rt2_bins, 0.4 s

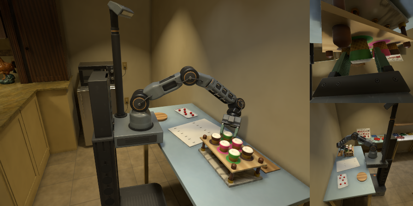R 521 -226 996, -49 -52 -70, 73 -69 0, 61. Base. Camera -61 -987 1522, 19 91 -37, 98 -20 1

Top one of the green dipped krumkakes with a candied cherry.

0 128 128 138 128 128 128 90 128 128 128
